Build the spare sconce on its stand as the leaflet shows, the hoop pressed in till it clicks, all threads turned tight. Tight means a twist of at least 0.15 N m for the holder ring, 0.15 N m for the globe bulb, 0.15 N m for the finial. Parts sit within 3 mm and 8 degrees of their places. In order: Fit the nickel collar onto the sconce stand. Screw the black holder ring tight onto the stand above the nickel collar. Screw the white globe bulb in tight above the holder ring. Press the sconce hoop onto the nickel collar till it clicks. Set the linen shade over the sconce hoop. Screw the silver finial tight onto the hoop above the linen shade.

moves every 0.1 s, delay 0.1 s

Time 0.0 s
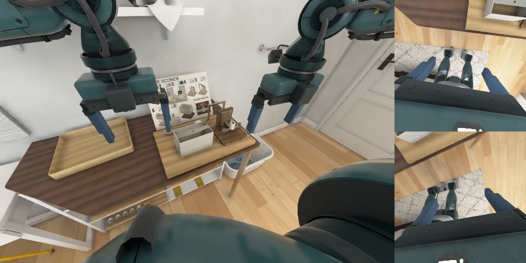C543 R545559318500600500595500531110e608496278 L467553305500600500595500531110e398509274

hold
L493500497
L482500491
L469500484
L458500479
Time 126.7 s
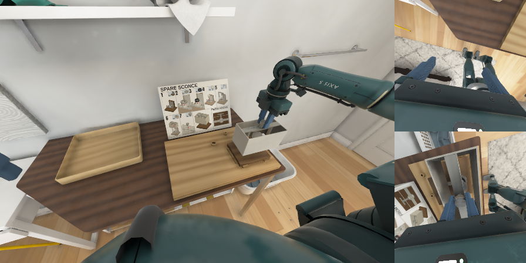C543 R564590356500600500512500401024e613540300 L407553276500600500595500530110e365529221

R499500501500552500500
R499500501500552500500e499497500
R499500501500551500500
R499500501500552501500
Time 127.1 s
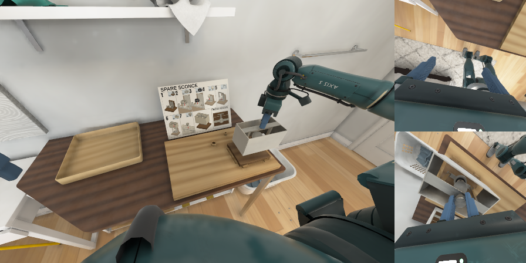C543 R564590356501600500438500421024e613540300 L407553276500600500595500530110e365529221

R499500502500551501500
R499500502500551500500
R499500502500552500500
R500500501500552501500
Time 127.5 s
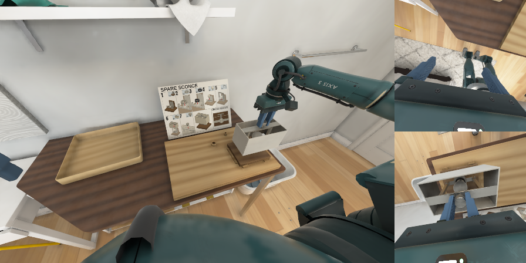C543 R564590356501600500401501487024e613540300 L407553276500600500595500530110e365529221

R500500501500552501500e501497499 Le500500499
R500500502501552501500
R500500503501552500500
R500500502500552500500
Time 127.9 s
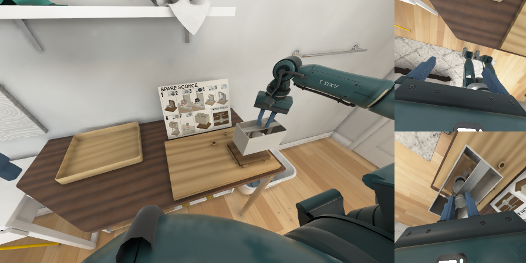C543 R564590356500600500420500561024e613539300 L407553276500600500595500530110e365529221

R501500502500552500500
R501500502501552500500
R501500502501551500500
R501499502500551500500e499497500
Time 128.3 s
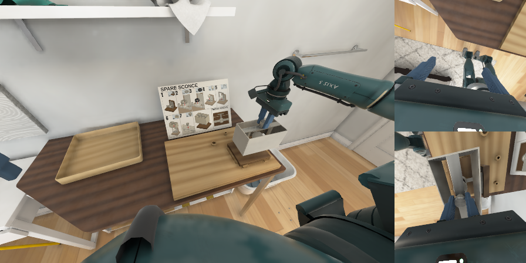C543 R564590356500600500485500599024e613540300 L407553276500600500595500530110e365529221

R501499502500552500500
R501499501500541500500
R501499501500520500500
hold
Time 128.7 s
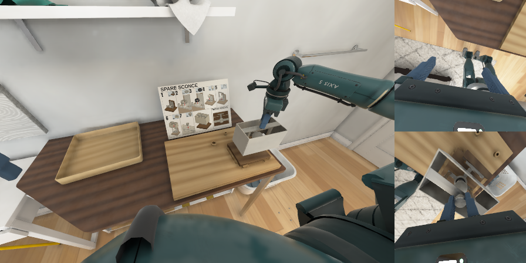C543 R564590356500600500540500591024e613539299 L407553276500600500595500530110e365529220

hold
R501500501500492500512
R501500501500482500500
R501500501500467500500
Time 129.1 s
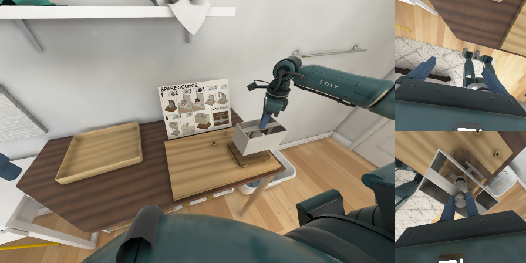C543 R564590356500600500529500596033e613539300 L407553276500600500595500530110e365529220

R500500500500454500500
R500500500500449500500
R500500500501448500500
R500500500501448500500e500498499
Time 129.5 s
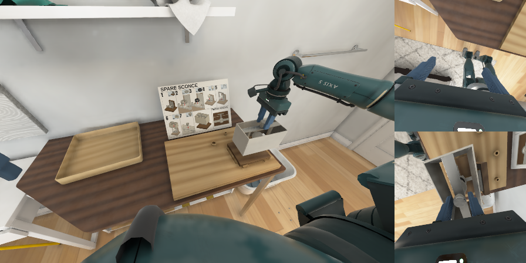C543 R564590356500600500458500591036e613540300 L407553276500600500595500530110e365529220

R500500500500448500500
R500500500500448500500
R500500500500448500500
R500500500501448500500
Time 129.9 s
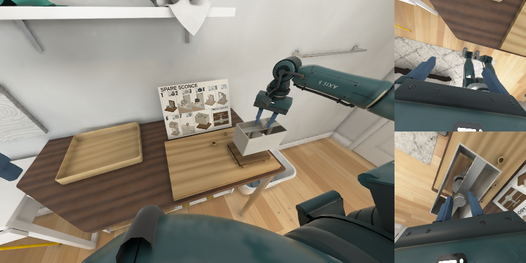C543 R564590356500600500406500535036e613540300 L407553276500600500595500530110e365529220

R500500500501448500500
R500500500500448500500e500498499
R500500500500448500500
R500500500500448500500
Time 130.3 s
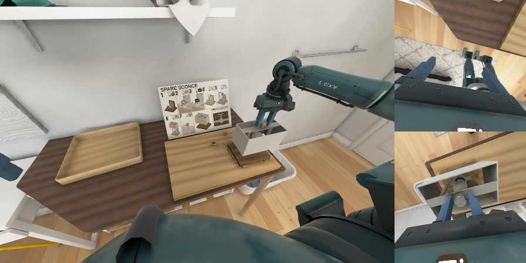C543 R564590356500600500409500458036e613540300 L407553276500600500595500530110e365529220

R500501500500448500500
R500500500501448500500
R500500500501448500500
R500500500500448500500
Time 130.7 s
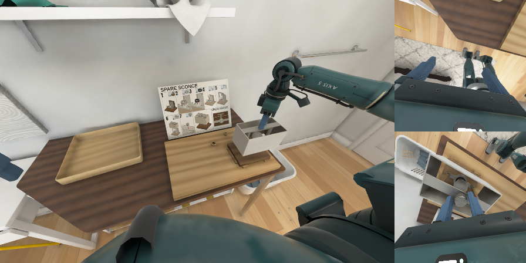C543 R564591356500600500465500406036e613540300 L407553276500600500595500530110e365529220

R500500500500448500500e500497500 Le500501500
R500500500500448500500
R500499500500448500500
R500500500500448500500
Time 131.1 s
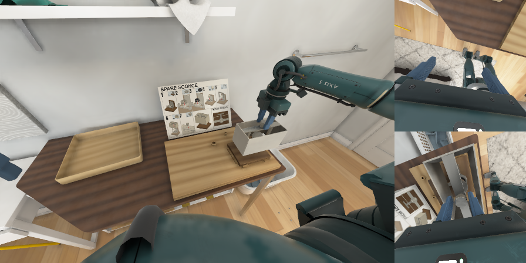C543 R564590356500600500542500409036e613540300 L407553276500600500595500530110e365529220

R500500500500448500500
R500500500500448500500
R500500500500448500500
R500500500500448500500e500498499
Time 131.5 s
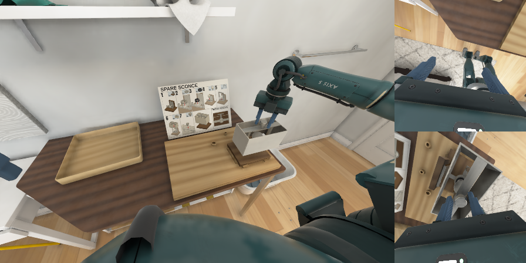C543 R564590356500600500594500465036e613540300 L407553276500600500595500530110e365529220

R500500500500451500500
R500500500500469500500
hold
hold
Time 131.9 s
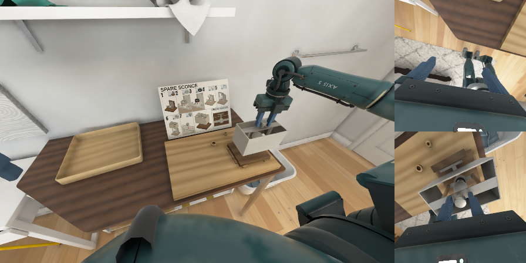C543 R564590356500600500599500511036e613540300 L407553276500600500595500530110e365529220

hold
R500500500500500500478
hold
hold
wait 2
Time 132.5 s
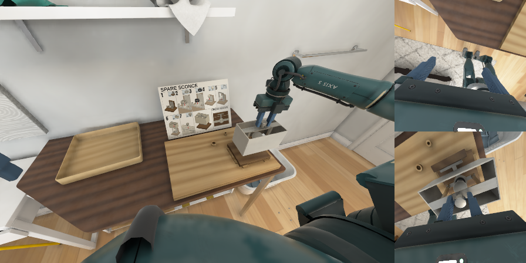C543 R564590356500600500599500511025e613540300 L407553276500600500595500530110e365529220

hold
hold
hold
R500500500500512500500
R500500500500534500500
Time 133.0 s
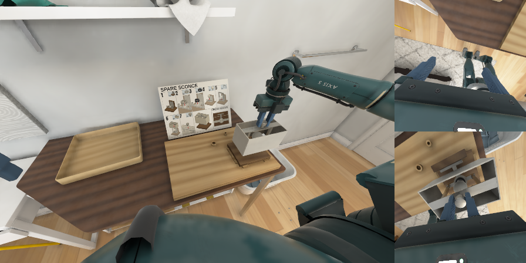C543 R564590356500600500600500504024e613540300 L407553276500600500595500530110e365529220

R500500500500548500500
R500500500500553500500
R499500500500554500500
R499500500500553500500e499497499
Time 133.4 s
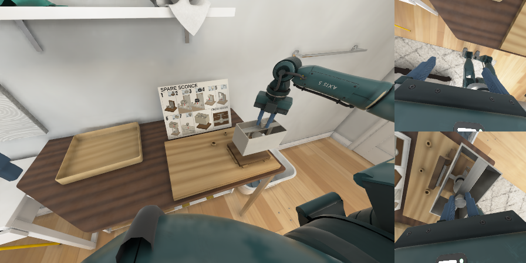C543 R564590356500600500575500434024e613540300 L407553276500600500595500530110e365529220

R499500500500554500500
R499500500500553500500
R499500501500553500500
R498500501500554500500
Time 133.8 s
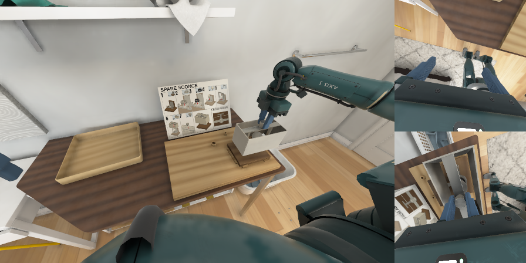C543 R564591356500600500504500400024e613540299 L407553276500600500595500530110e365529220

R498500501500554500500
R498500501500553500500
R499500501500553500500e500497500 Le500500499
R499500502500554501500
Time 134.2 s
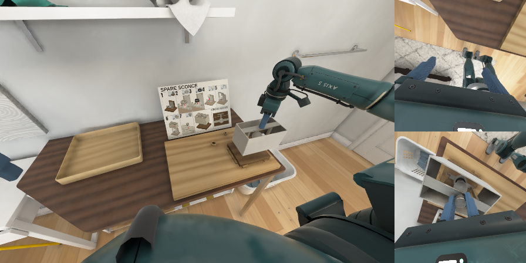C543 R564590356501600500431500428024e613540300 L407553276500600500595500530110e365528220

R499500502500554501500
R499500502500554500500
R499500501500554500500
R500500501500554501500
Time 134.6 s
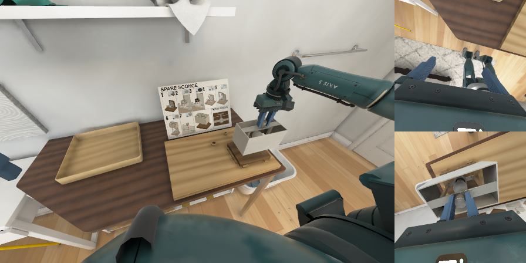C543 R564590356501600500400501500024e613540300 L407553276500600500595500530110e365528220

R500500502500553501500
R500500502500553500500e499497500
R500500502501554500500
R501500502501554500500
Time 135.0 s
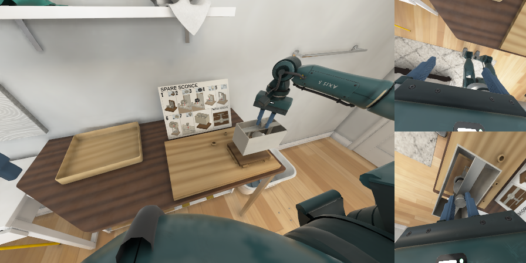C543 R564590356500600500431500572024e613539300 L407553276500600500595500530110e365528220

R501499502500554500500
R501499502500554500500
R501499502500554500500
R501499501500554500500
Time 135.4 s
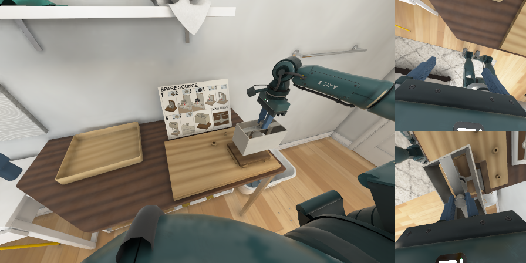C543 R564590356500600500504500600024e613540300 L407553276500600500595500530110e365528220

R501499501500542500500
R501499501500521500500e499497500
hold
hold
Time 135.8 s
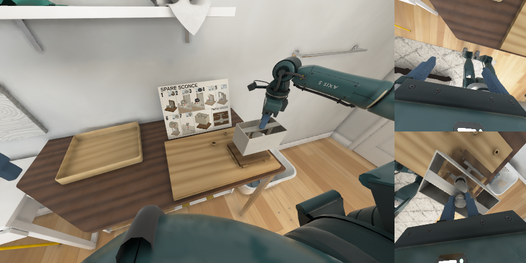C543 R564590356500600500541500591024e613539300 L407553276500600500595500530110e365528220

hold
R501499501500492500512
R501500501500482500500
R501500500500467500500
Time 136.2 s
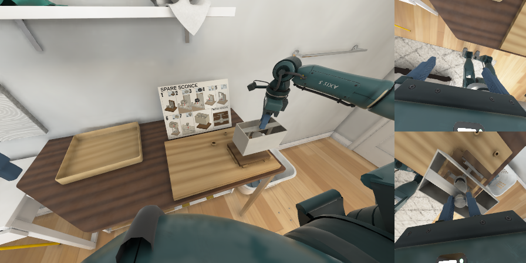C543 R564590356500600500530500595036e613539300 L407553276500600500595500530110e365528220

R500500500500454500500
R500500500500449500500
R500501500500448500500
R500500500500447500500e500498499
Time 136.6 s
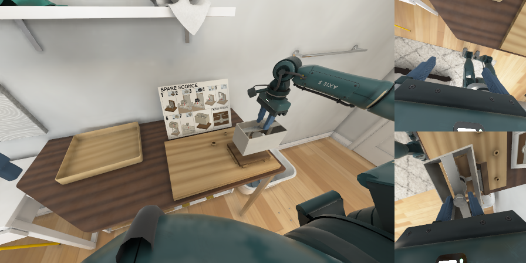C543 R564590356500600500459500591036e613540300 L407553276500600500595500530110e365528220

R500500500501447500500
R500500500501448500500
R500500500500448500500
R500500500500448500500
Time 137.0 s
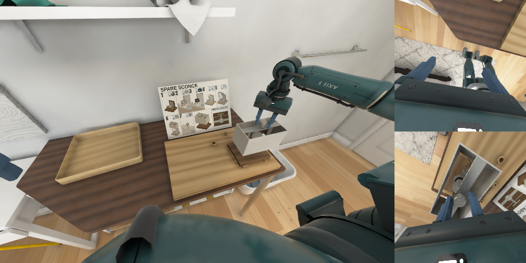C543 R564591356500600500406500535036e613540300 L407553276500600500595500530110e365528220

R500500500500448500500
R500500500501448500500
R500500500501448500500e500497499 Le500500500
R500500500500448500500
